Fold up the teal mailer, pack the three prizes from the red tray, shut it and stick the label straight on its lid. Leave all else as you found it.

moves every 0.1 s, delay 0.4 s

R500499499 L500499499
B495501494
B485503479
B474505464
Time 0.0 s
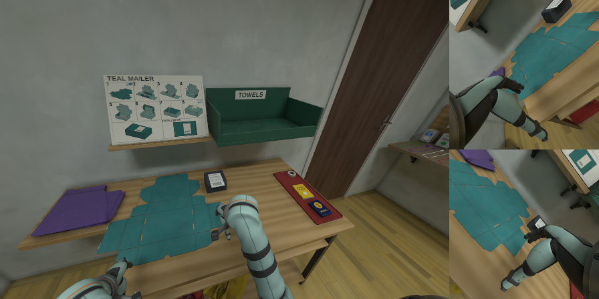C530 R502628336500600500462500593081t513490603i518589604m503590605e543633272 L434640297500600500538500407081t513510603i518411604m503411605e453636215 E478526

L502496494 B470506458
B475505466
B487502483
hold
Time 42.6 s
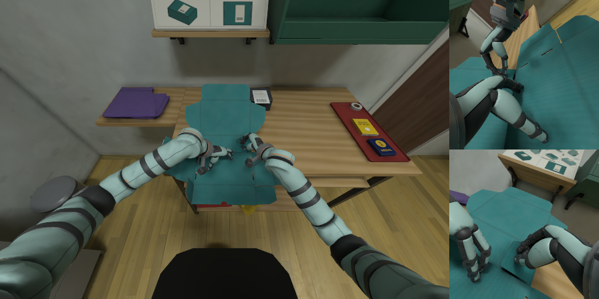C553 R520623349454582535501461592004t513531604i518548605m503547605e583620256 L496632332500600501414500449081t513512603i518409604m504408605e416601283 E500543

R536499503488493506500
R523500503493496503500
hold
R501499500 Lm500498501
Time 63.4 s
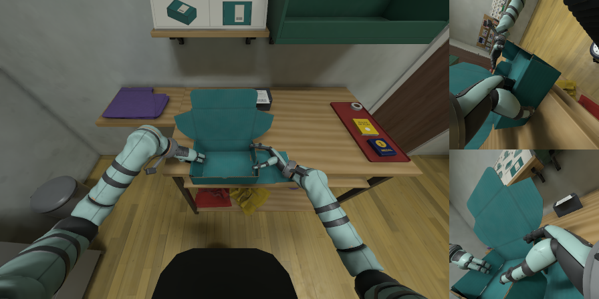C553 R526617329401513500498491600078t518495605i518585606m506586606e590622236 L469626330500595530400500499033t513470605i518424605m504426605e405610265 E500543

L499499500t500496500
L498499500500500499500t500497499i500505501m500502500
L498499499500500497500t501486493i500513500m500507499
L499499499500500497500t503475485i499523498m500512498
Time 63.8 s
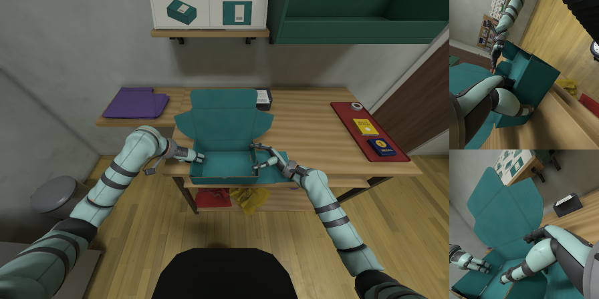C553 R526617329401513500498491600078t517495605i518585606m506586606e590622236 L468626330500595531400500499029t513466605i518424605m503425605e405610265 E500543

L499498500500500497500t504472481i499527496m500513498
L499498500500500496500t504477484
L499499499500500497500t504476484i499523495m500510498
L500499499500500497500t504478486m500508498
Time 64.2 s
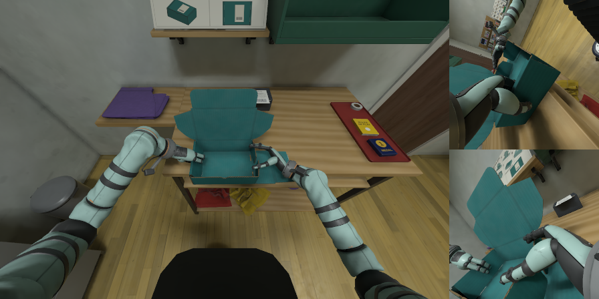C553 R526617329401513500498491600078t517495605i518585606m506586606e590622236 L468626330502595531400503499014t514457601i518430605m504430605e405610264 E500543

L500498499500500497500t504478486i500519494m500508498
L500498499501500497500t504477485i500520494
L500498500501500497500
L500498500500500498500t505476484m500508498
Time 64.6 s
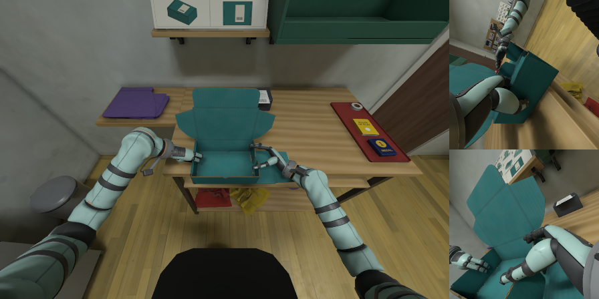C553 R526617329401513500498491600079t517495605i518585606m506586606e590622236 L468626330507595531400508499004t513452599i517437605m504436604e405611262 E500543

hold
hold
hold
hold
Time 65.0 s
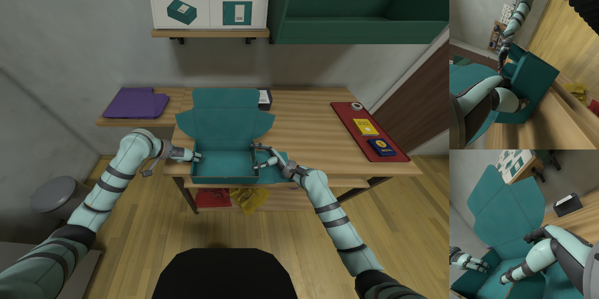C553 R526617329401513500499491600079t517495605i518585606m506586606e590622236 L468626330510595531401511498003t513453600i518438605m503436604e405612261 E500543

hold
hold
L501497498
L501497497
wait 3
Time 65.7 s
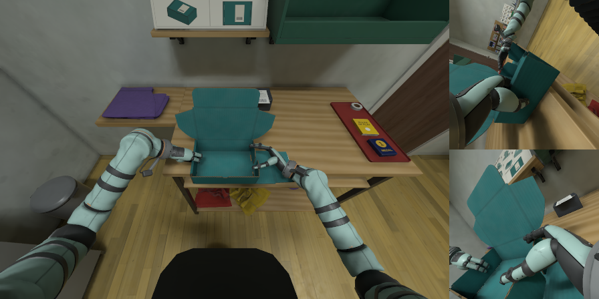C553 R526617329401513500499491600079t517494605i518585606m506586606e590622236 L468626330510595531401511498003t513453601i518438605m503436604e405611261 E500543

L501507499500500505500t504480488i499516496m500506498
L502516499500500511500t503484491i499513497m500505499
L502516500500501508500t503486493i499512498m500504499
L501519501t503486493i500511498
L501519501t504486493i500510498m501503500
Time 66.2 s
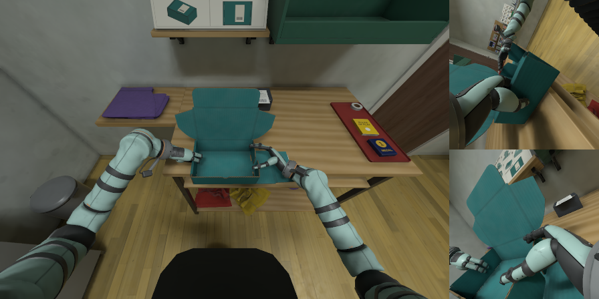C553 R527617329401513500498491600079t517494605i518585606m506586606e590622236 L468626330508595531400509498003t513453601i518438605m503436604e405611262 E500543

L500517501t504487493i500509498m500502500
L500517501i500508499m500501500e507508495
L500517501500500503500t504487493i501507499
Lt504487494
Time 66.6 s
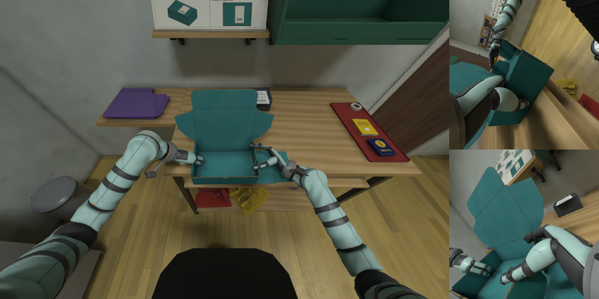C553 R526617330401513500498491600079t517495605i518585606m506587606e590622237 L468631330501595531400502499004t511454602i517438605m503437604e406612263 E500543

R500500502 L500500502500500500500
hold
hold
Lt503485493i500509498m500503499
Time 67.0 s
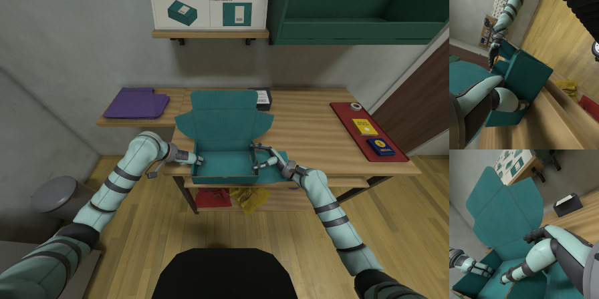C553 R526617330401513500498491600078t517495605i518585606m506587606e590622238 L468631331501595530400502498005t510455602i517439605m503437604e406612263 E500543

hold
L501504500
L500510500501501502500
L500516499
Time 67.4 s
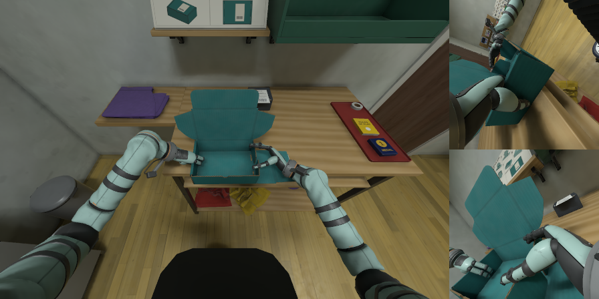C553 R527616329401513500498491600078t516494605i518585606m506586606e590622236 L468630330502595530400503498005t511455602i518438605m503437604e406612262 E500543

L500521500501501503500
L499524500
R500500502 L500500502500500500500
hold
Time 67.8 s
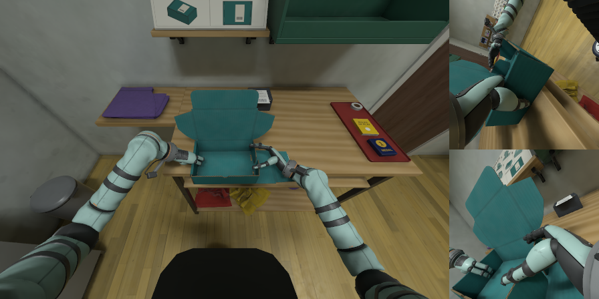C553 R527616329401513500498491600079t515495605i518585606m505586606e590622237 L468631330502595531400502498005t511455603i518439605m503437604e406612263 E500543

hold
hold
hold
hold
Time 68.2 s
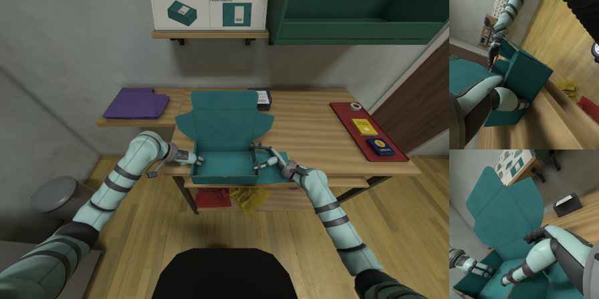C553 R527616329401513500499491600079t515494604i518585606m505586606e590622237 L468631331502596528400503498005t510455603i518439605m503437604e406611263 E500543

L500503498501502502500t503487494i499507499m500502500
L501503497502503503500t501494498i500503500m500501500
L501504498502502503500t500501500i501500500m500499500
L501502498500501502500i501499500
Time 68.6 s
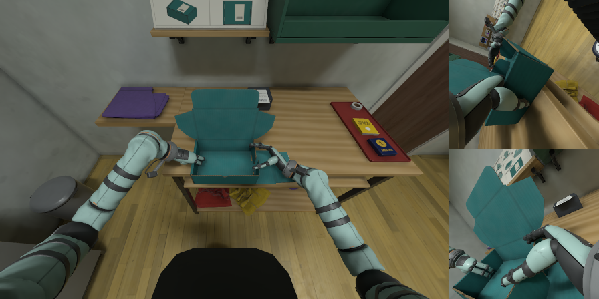C553 R527616329401513500498491600079t514493604i518585606m505586606e590622236 L468631330502595530400503498005t511455603i518439605m503437604e406611263 E500543

L502490499496500501500t501501500i500498500m500498500
L504475500491500501500t501502499i500498500m500497500
L505461500486500501500t501503498i500496500m500496500
L505455500483498501500t501516498i500490500m500490500e496464537
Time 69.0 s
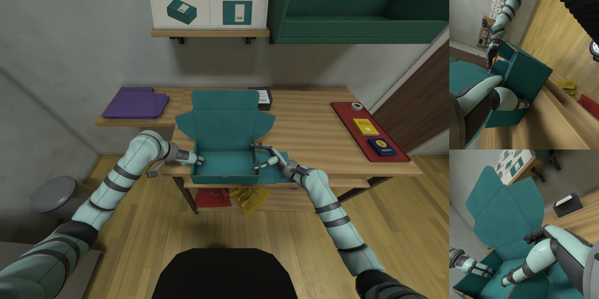C553 R527616329401513500498491600079t514493604i518585606m505586606e590622236 L469631330500595530400500500007t510457603i518438605m503437604e406611264 E500543

L506459497485492502500t503527499i499485500m500485501e498467530
L508468493488486505500t503541498i499482500m500482501e497472522
L510478489493480508500t501531501i500482498m500481499e498478516
L511485488497476510500t500522501i500483495m500482495
